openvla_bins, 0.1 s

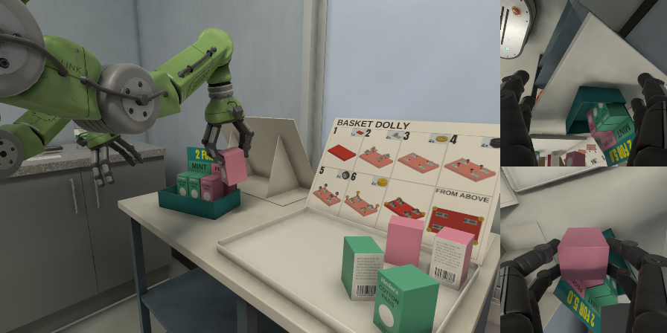R -50 -31 740, 12 91 39, -85 30 -43, 51, tips 18 -34 146, 18 34 146, -18 33 146, -18 -34 146. L -391 12 871, 37 88 31, 23 -40 89, 126, tips 19 74 147, 18 -74 146, -18 -74 146, -18 74 147. Base. Camera 320, -1 -97 -23

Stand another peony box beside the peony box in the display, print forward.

119 126 144 128 105 114 74 128 128 128 128 128 128 128 128 128 128 128 128 128 128 128 128 128 128 254 128 128 128 128 128 128 128 128 128 128 128 128 128 128 128
